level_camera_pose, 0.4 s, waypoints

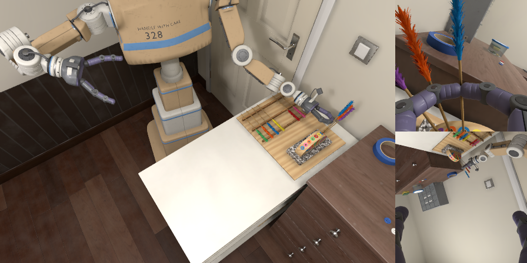R -286 572 575, 93 37 3, 10 -33 94, 126, tips 0 -74 146, 0 74 147. L 536 899 612, 67 8 -74, -63 -46 -63, 0, tips 0 6 130, 0 -6 131. Base. Camera 1062, -3 84 54, 100 4 0
R428643394593537503510467594126t500500500i500500500 L634725403567508426437454437000t500500500i500500500 B500500500

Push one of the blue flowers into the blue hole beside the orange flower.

R429643394593538503510467594126 L632730402567509426437454437000t500486490i500522482 B499500500
